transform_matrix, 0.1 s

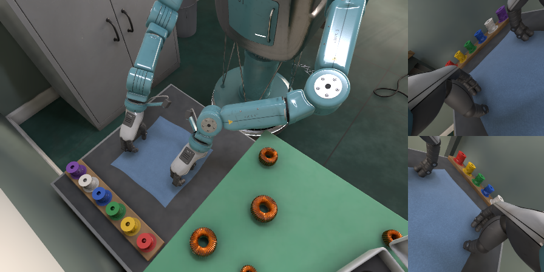R 706 -47 617, 1 0 -100, 98 18 1, 34, tips 15 16 125, 21 67 125, 5 65 125. L 685 147 617, 1 0 -100, -100 2 -1, 34, tips 15 -17 125, 21 -66 126, 4 -66 125. Base. Camera 866 399 1358, -38 -34 -86, -65 76 -2
right matrix: -0.178 0.984 0.011 0.706 0.984 0.178 0.000 -0.047 -0.002 0.011 -1.000 0.617; gripper: 0.034; thumb: 0.015 0.016 0.125; index: 0.021 0.067 0.125; middle: 0.005 0.065 0.125
left matrix: -0.017 -1.000 0.012 0.685 -1.000 0.017 -0.005 0.147 0.005 -0.012 -1.000 0.617; gripper: 0.034; thumb: 0.015 -0.017 0.125; index: 0.021 -0.066 0.126; middle: 0.004 -0.066 0.125
base: 0.000 0.000 0.000

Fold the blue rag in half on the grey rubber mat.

right matrix: -0.178 0.984 0.014 0.708 0.984 0.178 -0.001 -0.047 -0.004 0.013 -1.000 0.614; gripper: 0.017; thumb: 0.015 0.019 0.125; index: 0.021 0.063 0.125; middle: 0.005 0.060 0.125
left matrix: -0.017 -1.000 0.016 0.686 -1.000 0.017 -0.003 0.147 0.003 -0.016 -1.000 0.614; gripper: 0.028; thumb: 0.016 -0.018 0.124; index: 0.021 -0.060 0.126; middle: 0.004 -0.061 0.125
